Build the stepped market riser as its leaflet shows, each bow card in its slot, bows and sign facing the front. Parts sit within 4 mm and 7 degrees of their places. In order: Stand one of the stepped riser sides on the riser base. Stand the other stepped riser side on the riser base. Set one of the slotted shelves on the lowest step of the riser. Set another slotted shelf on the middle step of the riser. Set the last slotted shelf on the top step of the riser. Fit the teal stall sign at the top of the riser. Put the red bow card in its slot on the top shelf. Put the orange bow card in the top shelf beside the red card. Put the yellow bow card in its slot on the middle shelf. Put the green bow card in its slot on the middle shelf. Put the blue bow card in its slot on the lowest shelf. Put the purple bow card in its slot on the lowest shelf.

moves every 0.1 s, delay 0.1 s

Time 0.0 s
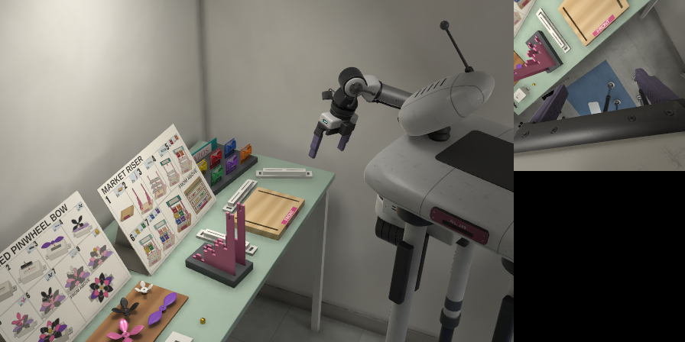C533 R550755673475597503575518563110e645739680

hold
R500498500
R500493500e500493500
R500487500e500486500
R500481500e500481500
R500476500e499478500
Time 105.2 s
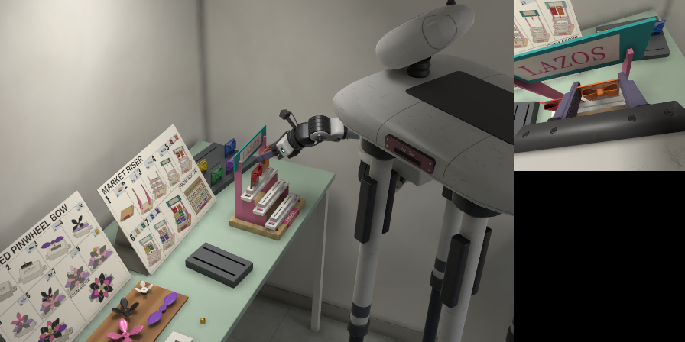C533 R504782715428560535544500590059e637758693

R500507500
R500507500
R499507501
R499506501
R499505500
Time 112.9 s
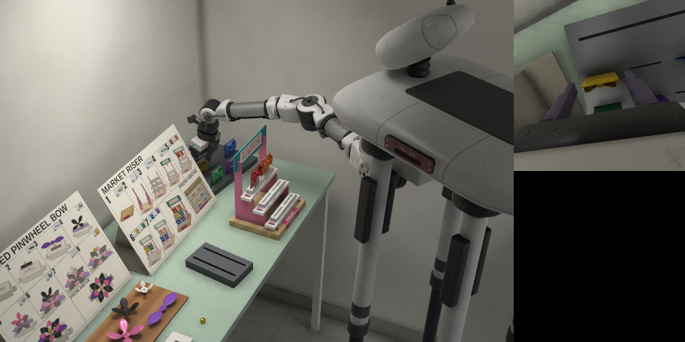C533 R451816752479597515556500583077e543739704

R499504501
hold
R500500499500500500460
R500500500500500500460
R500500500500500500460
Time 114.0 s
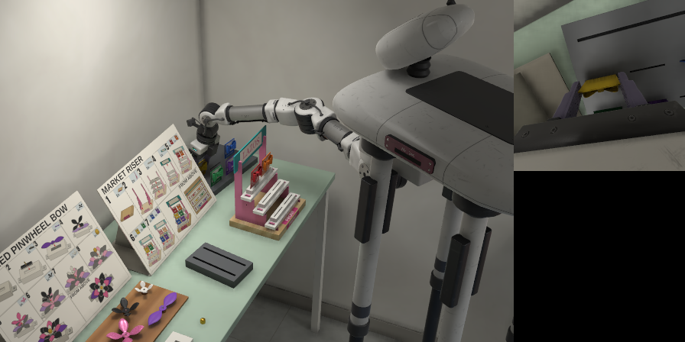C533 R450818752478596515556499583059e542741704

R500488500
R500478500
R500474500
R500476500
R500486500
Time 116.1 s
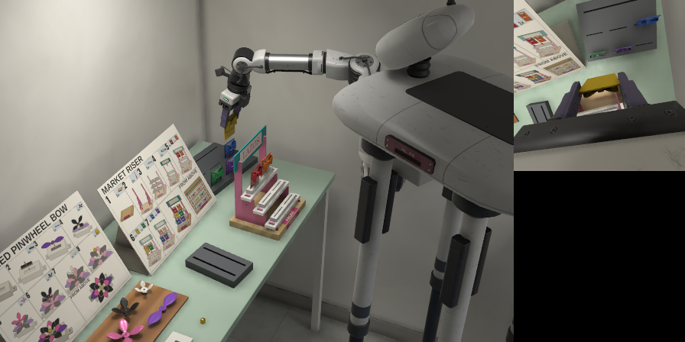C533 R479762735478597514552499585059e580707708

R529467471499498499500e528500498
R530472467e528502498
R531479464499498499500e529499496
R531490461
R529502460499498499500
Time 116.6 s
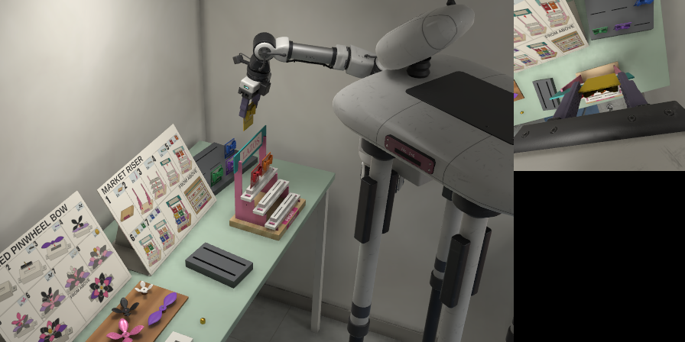C533 R495746719478597513549500587059e596707707

R526517462
R523529465498498499500
R518538470
R514544475499498500500
R510548481499498500500
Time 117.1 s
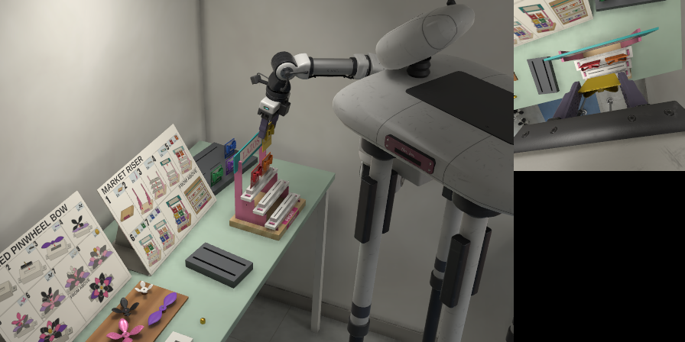C533 R508756699479597511547500588059e610709704

R506550485
R501551490
R496548494e492524508
R493539499500499500500
R492528502
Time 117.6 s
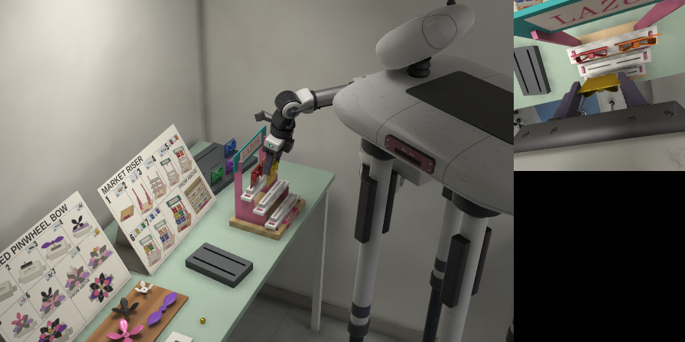C533 R510783692479597510545501589059e611721707

R495515502
hold
hold
hold
R498504500501501500500
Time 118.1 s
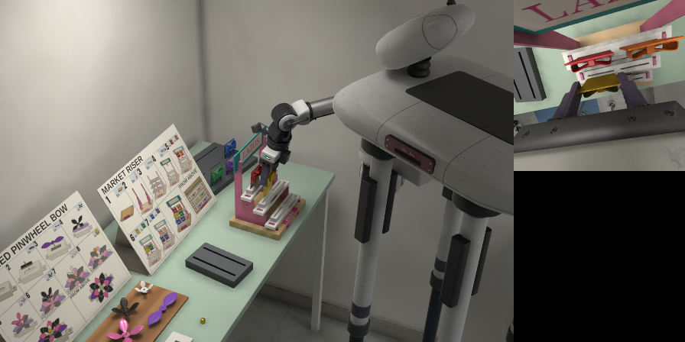C533 R508791693479597510544501590059e608725709

R497509500
R498509500
R499507500
R500506500
R500507500
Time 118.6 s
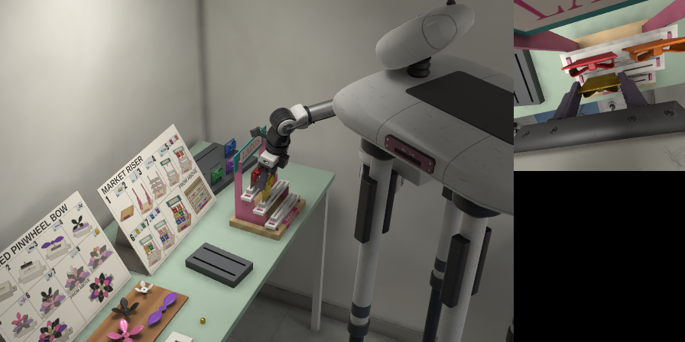C533 R507794693479597511545500589059e607726709

R500507501
R500506500
R499506500
R499506500
hold
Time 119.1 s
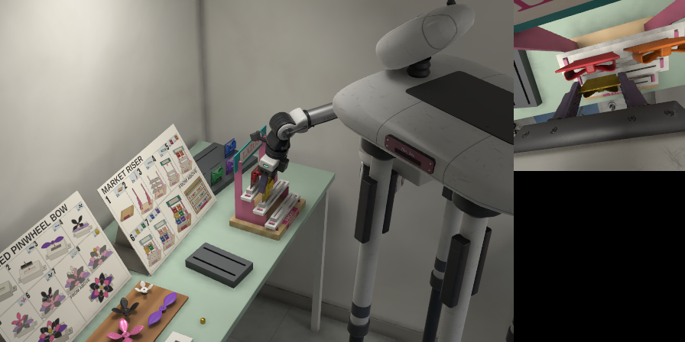C533 R507798693479597510545500589059e606728710

R500501500
hold
hold
R500501500500500500510
R500501500500500500505
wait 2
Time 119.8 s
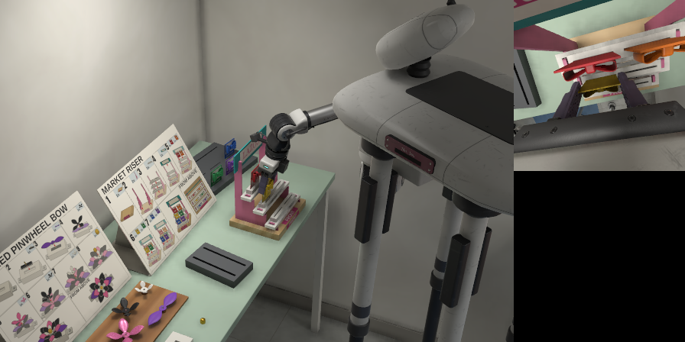C533 R507798693479597511545500589059e606728710

hold
hold
R501494499
R503484498
R505476496
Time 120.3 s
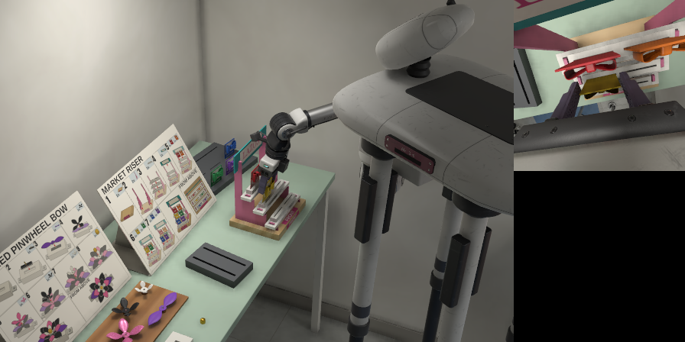C533 R507797693479597511545500589064e606728710

R505474493
R500469489
R493461483500500500500
R483457481
R474458481
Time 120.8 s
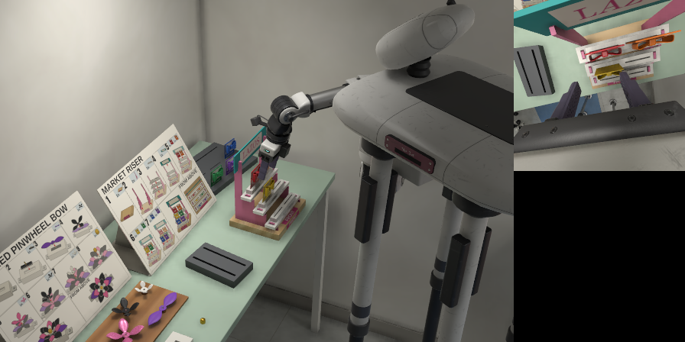C533 R507779686479597511545500589064e606719708

R466461482
R460465484
R455470486
R452475489e447496499
R450479493e446507499
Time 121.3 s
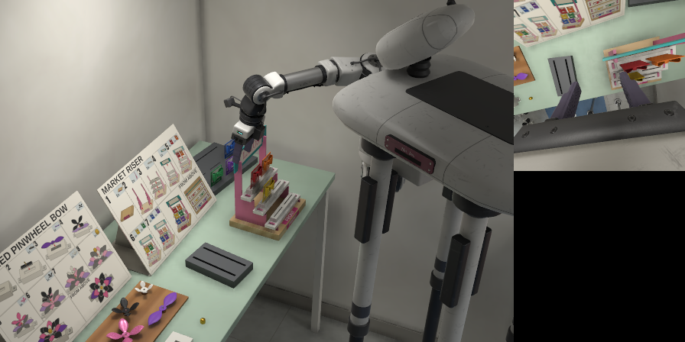C533 R486760678479597511545500589064e584707708

R448482498e449504495
R453485503e457499492
R463489505e468498492
R476494505e481498494
hold
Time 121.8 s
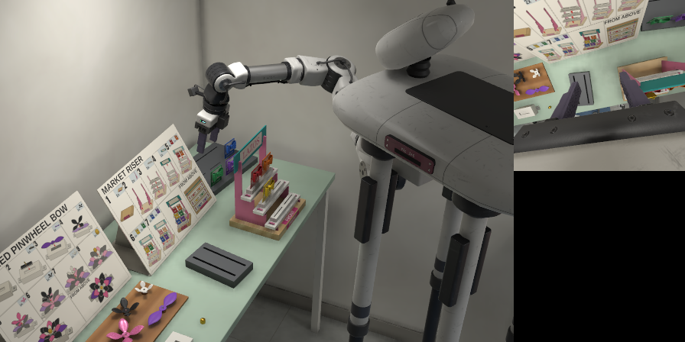C533 R462751677479597511545500589064e559708705

R498499501
hold
hold
B504499498
B514496492
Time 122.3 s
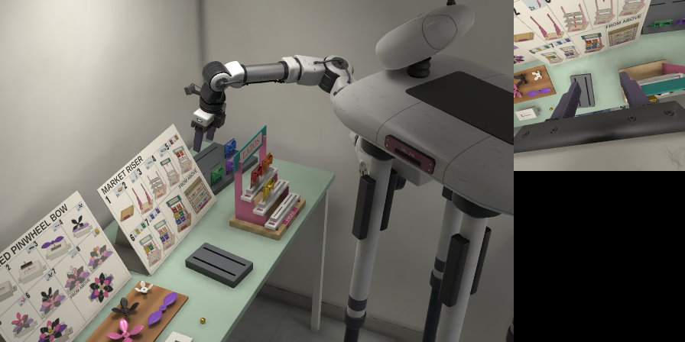C533 R461751678479597511545500589064e557707704

B528491483
B541487475
B551485470
B555483468
B554483468
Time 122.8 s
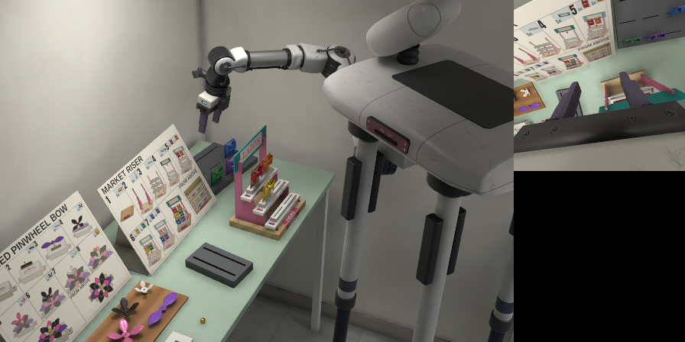C533 R464751710480597513552500585064e561707724

B549485470
B539488475
B527492483
B512496493
hold
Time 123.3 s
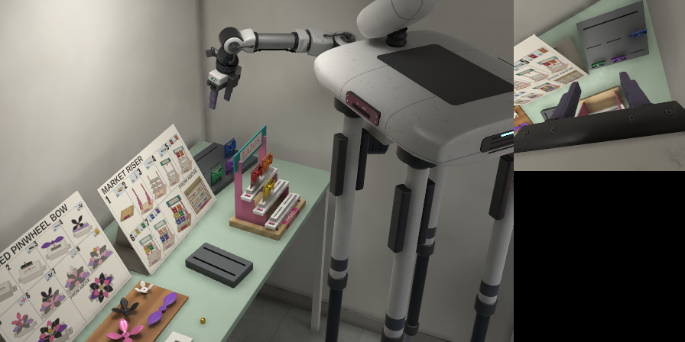C533 R470751745481597514560500580064e569707753

hold
hold
hold
hold
hold
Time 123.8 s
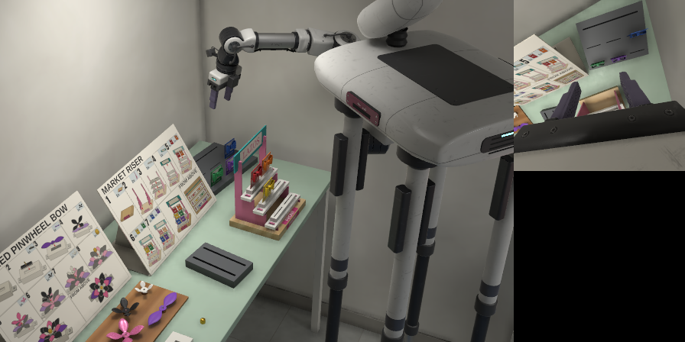C533 R470751744481597514560500580064e569707754

hold
hold
R506502492500500500513
R511506482
R510515476
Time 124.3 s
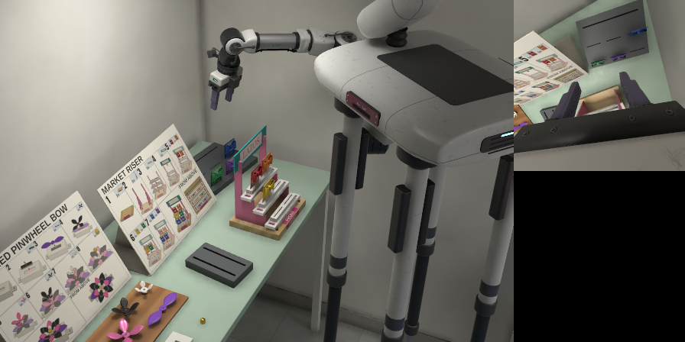C533 R472752742481597514560500580064e570707754

R504525474500499500500
R494536477
R487543483500499500500
R484547493
R484548501500499501500
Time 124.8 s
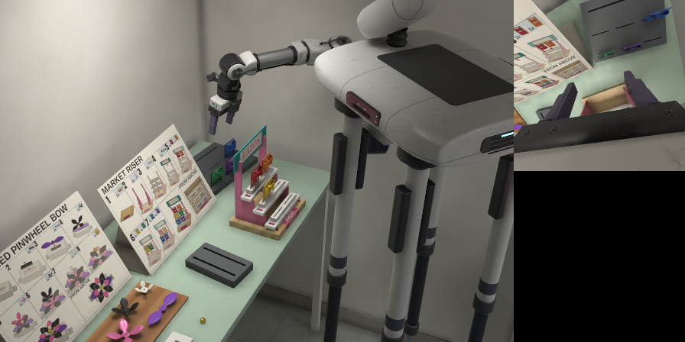C533 R470769731481597514559500581077e567712755

R487549508
R492549514500499501500
R500547518
R507543518500499500500
R509534513500499500500
